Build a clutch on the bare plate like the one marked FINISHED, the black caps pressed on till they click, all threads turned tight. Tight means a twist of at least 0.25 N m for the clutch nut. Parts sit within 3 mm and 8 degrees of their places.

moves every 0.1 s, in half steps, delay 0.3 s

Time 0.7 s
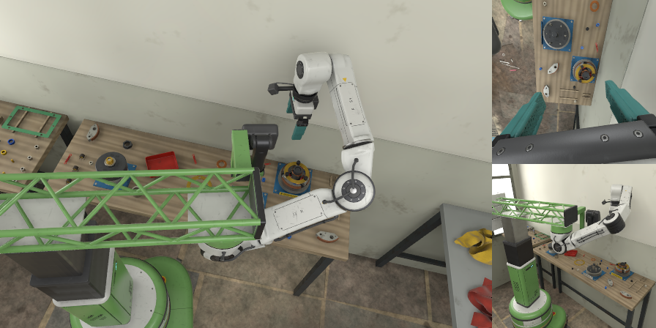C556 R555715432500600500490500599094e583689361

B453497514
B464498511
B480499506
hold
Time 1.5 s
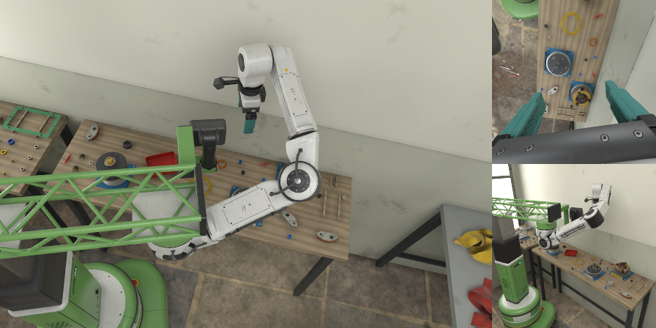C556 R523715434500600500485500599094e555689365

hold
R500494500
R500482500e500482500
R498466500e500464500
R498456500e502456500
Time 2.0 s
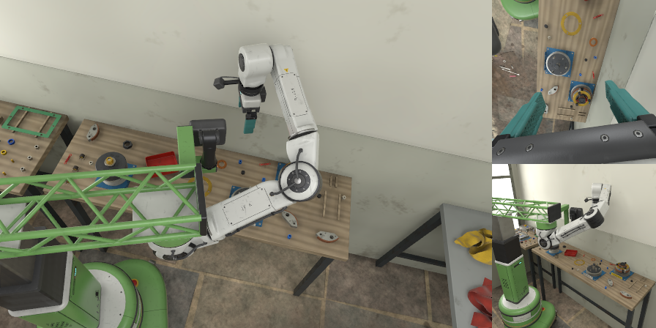C556 R523715434500600500485500599094e555689365

R500462500e502462500
R500474500e500474500
hold
hold
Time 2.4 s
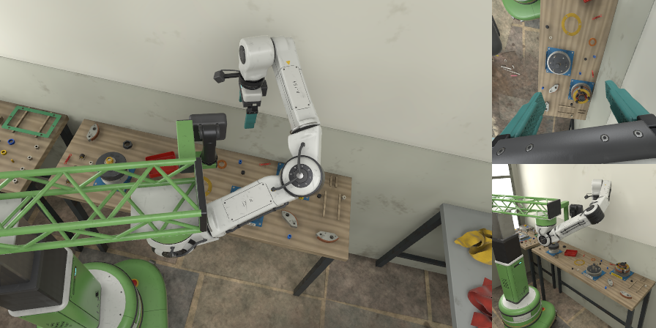C556 R523706434500600500484500599094e555681365

hold
hold
hold
R501520504500500500460
R503544510500500500460
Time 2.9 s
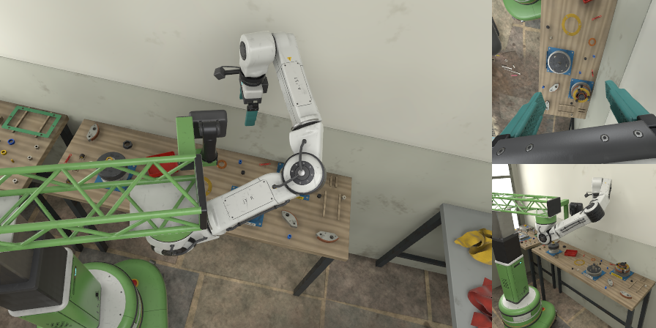C556 R522706434500600500484500599094e555680365

R505580519500500500460
R509604525500500500460
R510622528500500500460
R508628529500500500460
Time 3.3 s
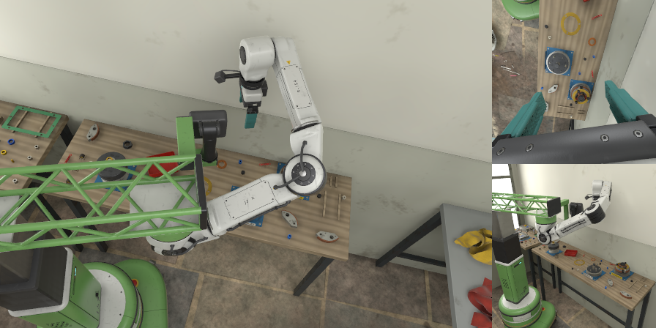C556 R523715436500600500485500599083e557684366

R508630529500500500461
R510628532
R510628530
R510626530
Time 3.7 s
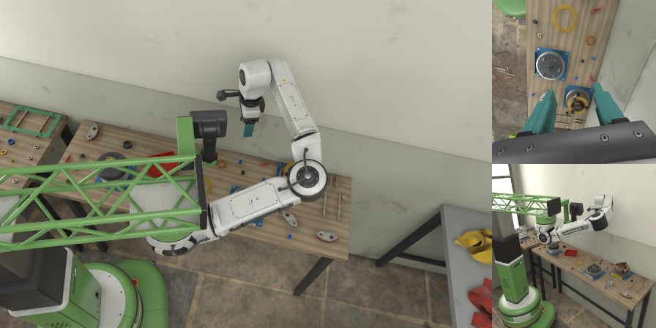C556 R525742443500600499485501599047e561698370

R508618527502500500500
R507604525
R505578519
R504552513
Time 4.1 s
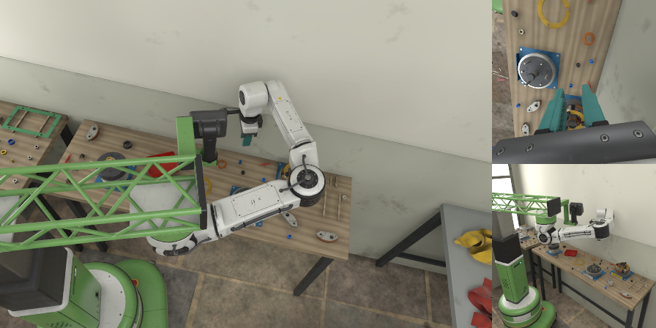C556 R527768449500600500484500599026e563712375

R501524506
hold
hold
hold
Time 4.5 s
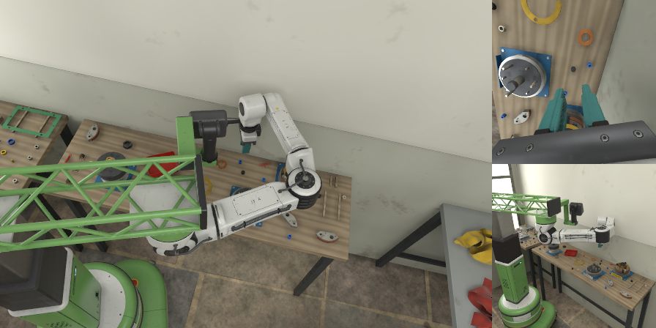C556 R528780452500600500485500599026e563719377

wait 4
R513504494
R528516488
R545542482
R558568478
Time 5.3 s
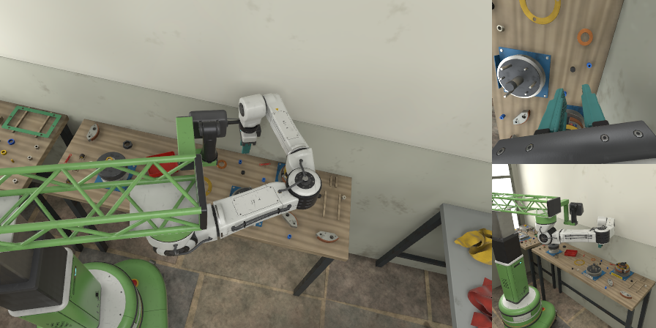C556 R529780451500600500484500599026e564719376

R566586473
R568594473
R560588476
R549578481
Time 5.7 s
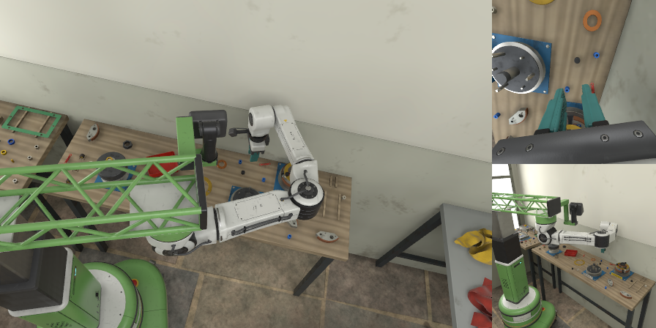C556 R540793447500600500485500599026e566726369

R534558487
R519542493
R508520497
hold
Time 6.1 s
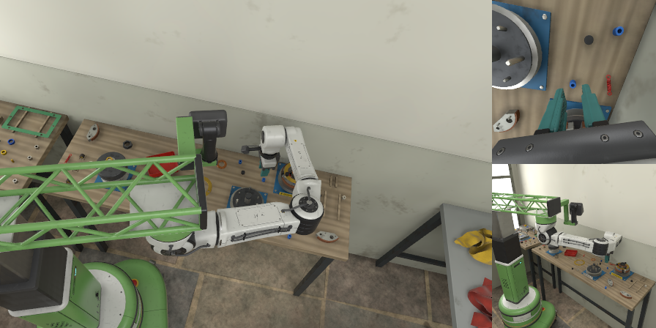C556 R551810443500600500484500599026e567735363

hold
hold
R498516502
R498534502
R500544502
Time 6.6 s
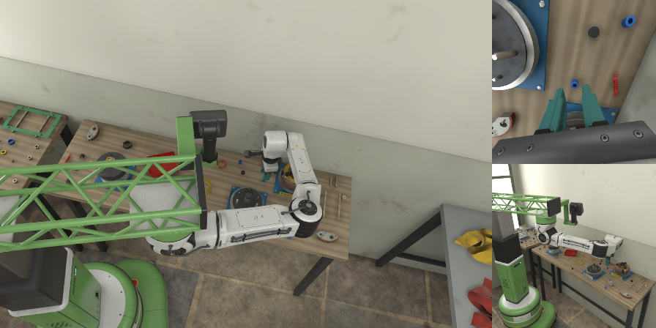C556 R552812442500600500485500599026e567736363

R502540502
R500532500
R498520500
hold
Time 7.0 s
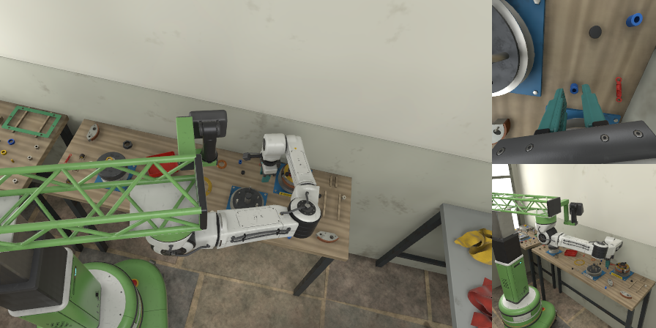C556 R552819443500600500485500599026e566741364

R500502500
hold
hold
hold
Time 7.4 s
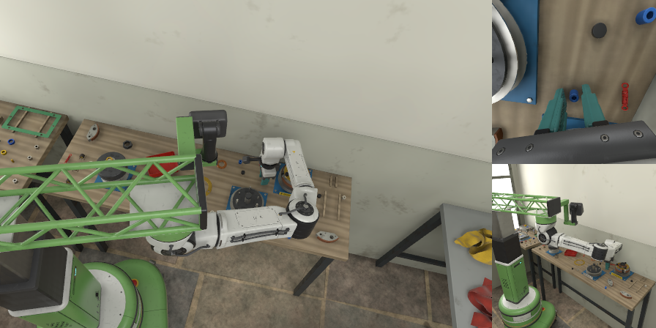C556 R552823443500600500485500599026e566742364

R500500500500500500483
hold
hold
hold
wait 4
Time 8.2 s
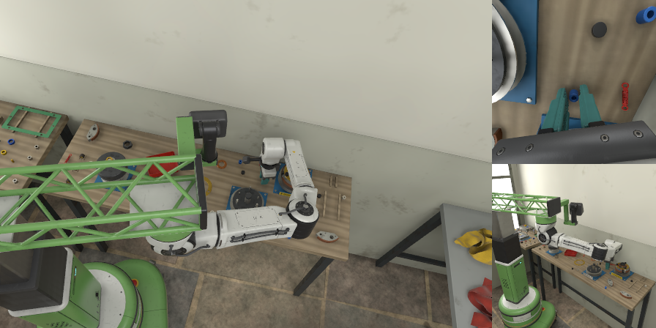C556 R552823443500600500484500599013e566742364

R498488498500500500496
R497466492
R490444468500502500500
R481432435500506500500e515464435
R471436405500510500500
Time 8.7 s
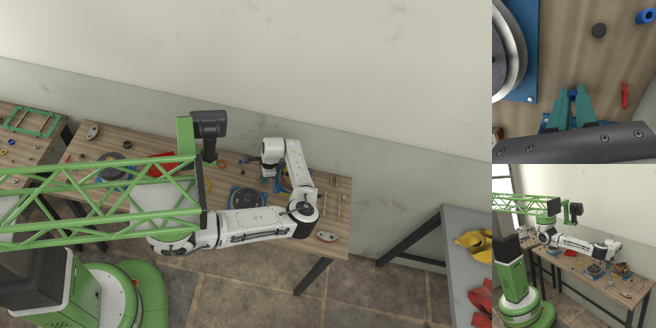C556 R551819442500600500485500599013e566741363

R468448395500510502500
R471470407498510502500
R479492434
R487504462500504502500
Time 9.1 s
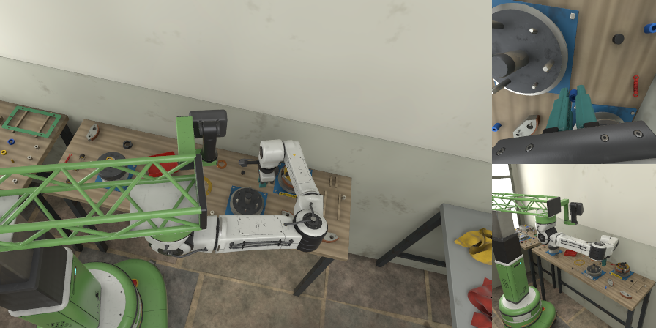C556 R547808425500600501490499599013e569733347

hold
hold
hold
R500500500
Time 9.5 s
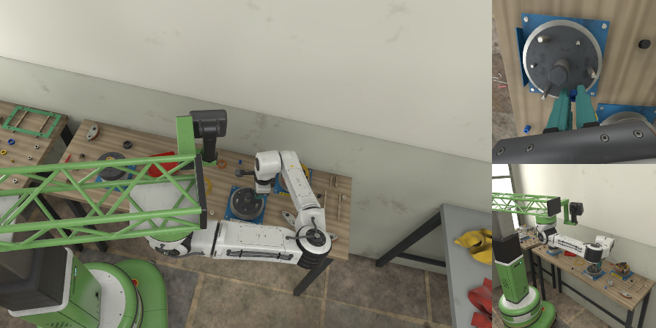C556 R544807416499600501494499600013e569732338

hold
hold
R500500500
R500502500
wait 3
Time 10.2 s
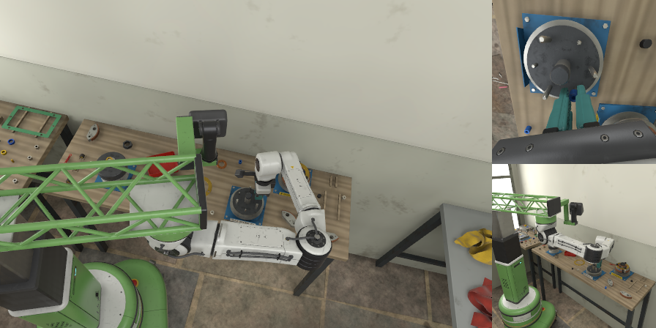C556 R544807416499600501494499600013e569732338

R500500500
R500502502498500498500
R501506504
R502508502
R500510500
R500512500
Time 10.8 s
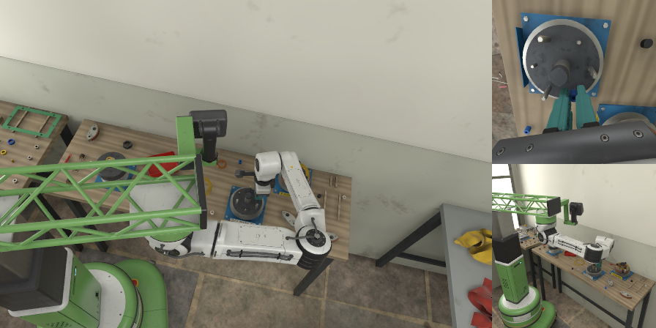C556 R544808416500600500494500600013e569732340

R500512500
R500510500
R498510500
R498510500
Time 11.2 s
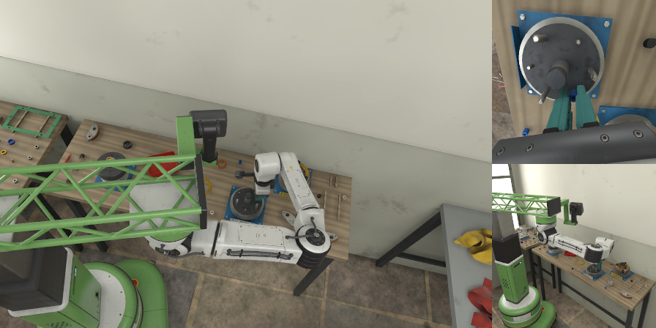C556 R544811416500600500494500600012e569734340

hold
R500502500
hold
hold
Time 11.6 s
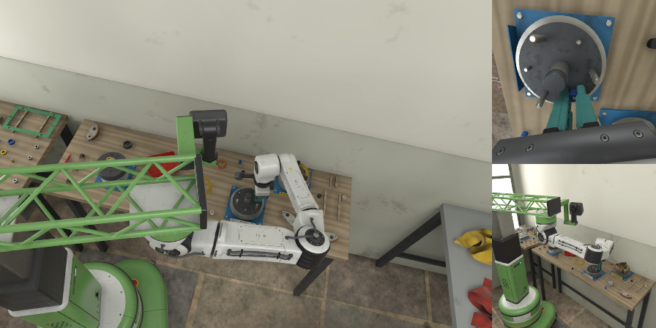C556 R544812416500600500494500600012e569735340

R500502500500500500514
hold
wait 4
R500494500
R500474500
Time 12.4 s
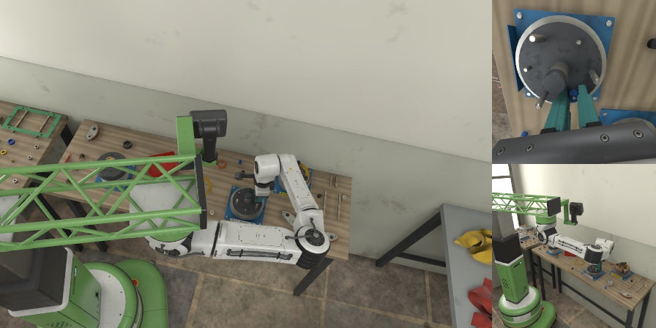C556 R544813416500600500494500600026e569735340

R505450495
R522424475500504500500
R541418451500510500500e496452431
R565444426500516500500e487470405
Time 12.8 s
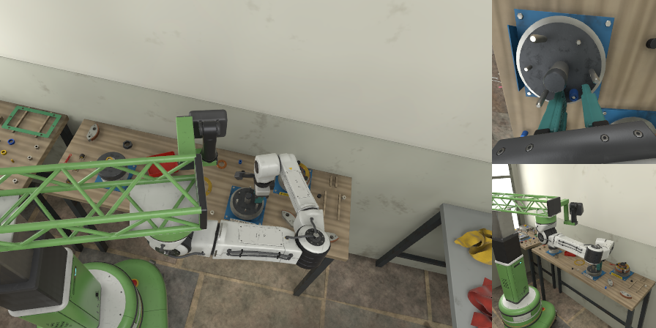C556 R544809416500600500494500600026e569732339

R582484408500520500500
R589518401500522500500
R584542405500520500500
R574556416500518500500
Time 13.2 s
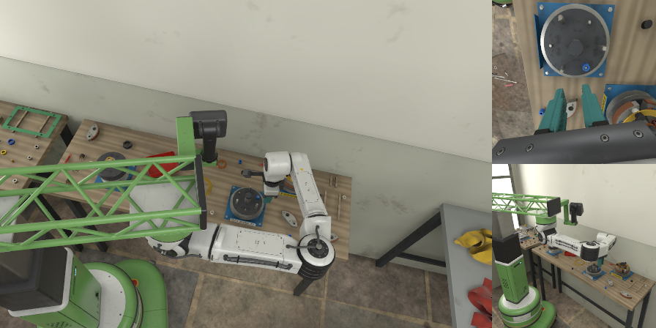C556 R554796405500600500502500600026e566725321

R560560432500516500500
R539554455500510500500
R522542475
R510522489498502500500
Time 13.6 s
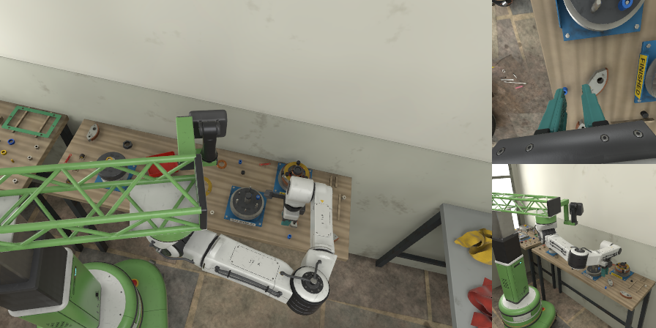C556 R571805386500600500516500599026e560730305

hold
hold
hold
R498516502
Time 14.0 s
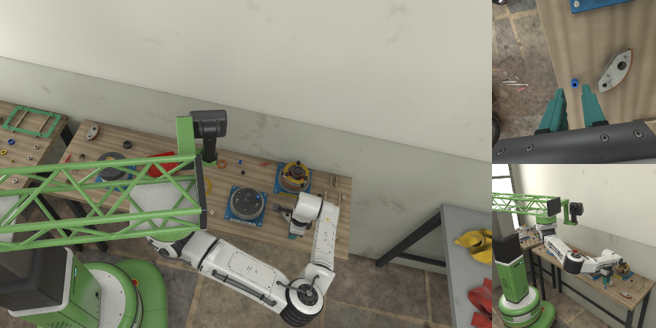C556 R575813381500600500519500598026e559733303

R497534504502500498500
R497542504
R500540500
R500532500
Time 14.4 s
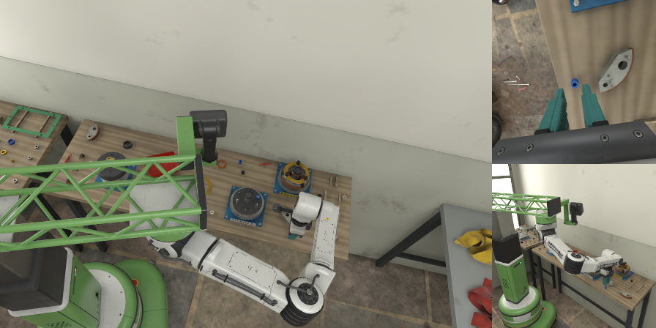C556 R575815381500600500519500598026e559735304

R500520500
R500508500
hold
hold
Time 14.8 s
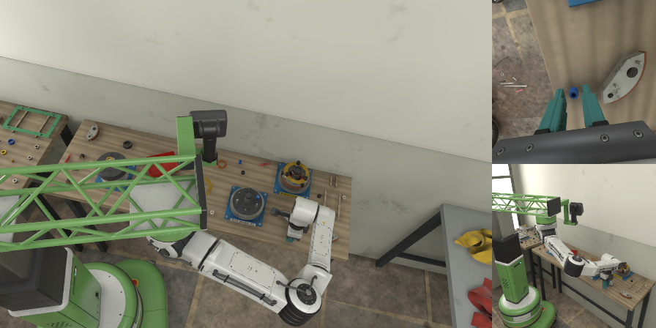C556 R575822382500600500519499598026e559739304

hold
R498500500500500500483
hold
hold
R500498500
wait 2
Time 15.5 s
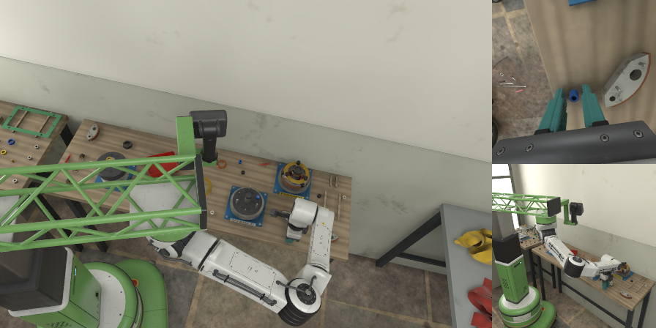C556 R575823382500600500519500598021e559739304

R498488502
R494470503500500500496
R474448513500500500504
R444430526e507466505
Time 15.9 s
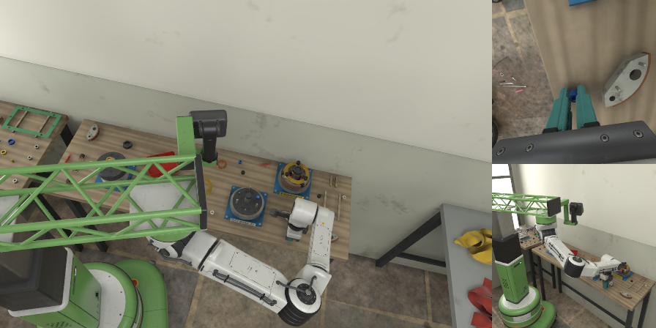C556 R575823382500600500519500598013e559738304

R418422539e512468518
R401426547
R392438551
R388452553
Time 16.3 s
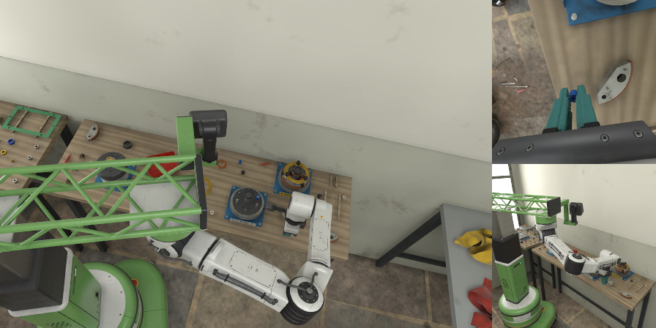C556 R567811385501600501520499598013e560732306

R392476551
R401510545
R427534534
R461544519
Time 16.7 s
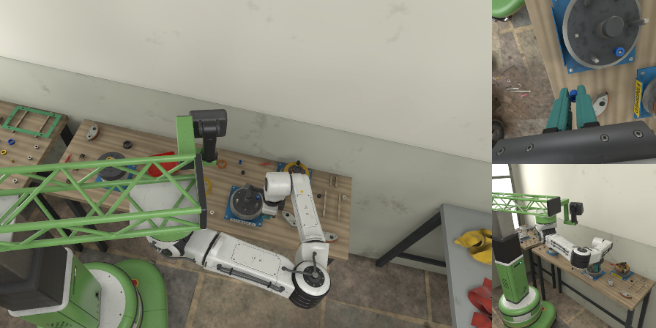C556 R545799396501600500519499598013e565728319

R485536506
R496518501
hold
hold
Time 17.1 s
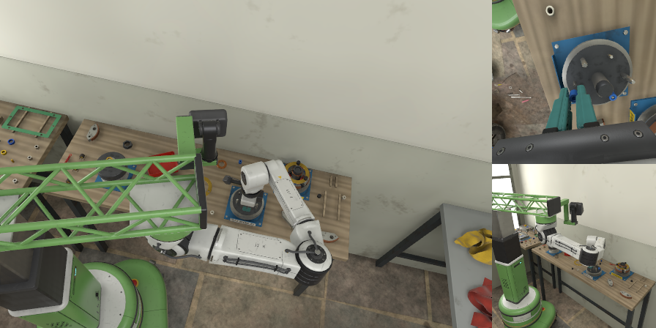C556 R532806402501600500520500598013e567734329

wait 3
R502502500
R504504501
R502508500
R500510500
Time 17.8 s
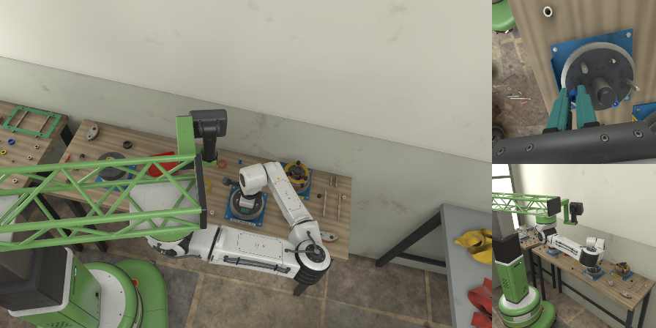C556 R532807402501600501519499598013e567734329

R500510500
R500512500
R500500500
hold
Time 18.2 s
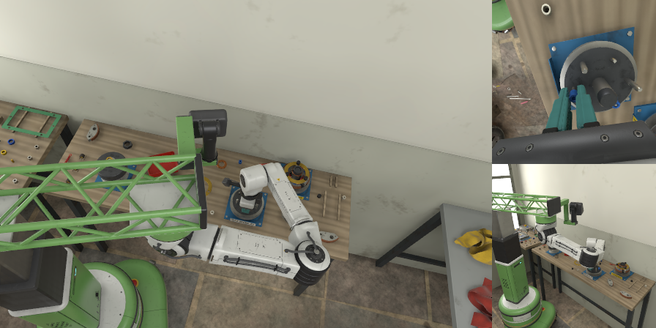C556 R532809402501600501519499598013e567735329

R498498500
hold
hold
hold
R500494500
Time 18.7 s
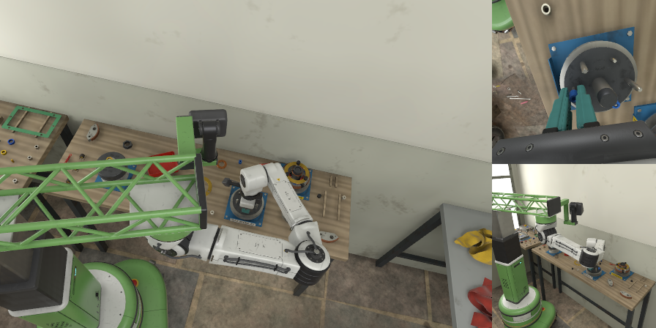C556 R532809402501600501519499598013e567735329

R500492500
R500492500
hold
hold
hold
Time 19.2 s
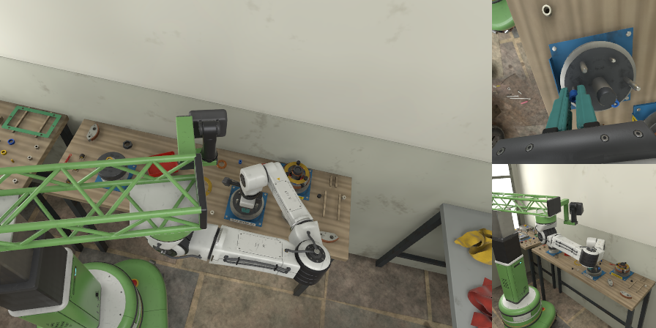C556 R532808402500600501519499598013e567734329

R498502500
R496504499
R496506499
R498508500
R498510500
R500510500
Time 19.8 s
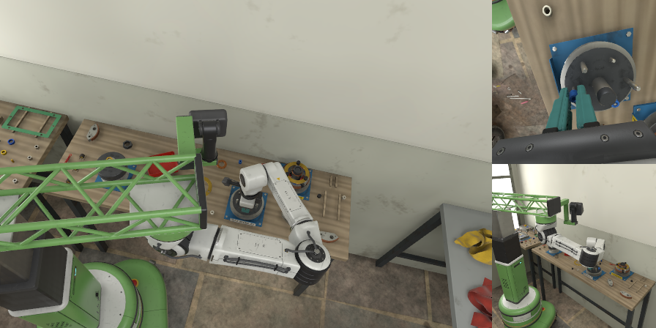C556 R532808402501600501519499598013e567734329

R498512500
R498512500
R498512500
R498510500
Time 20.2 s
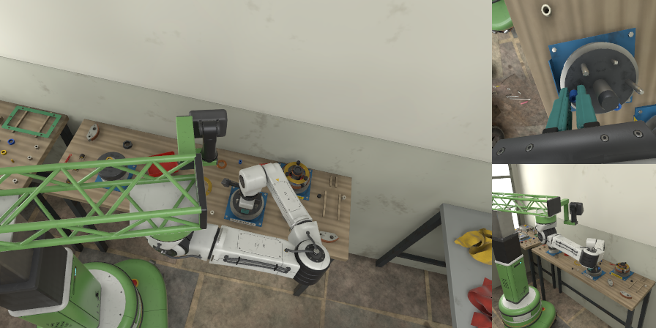C556 R532811402501600501519499598013e567736329

R498506500
hold
hold
R500500500500500500500
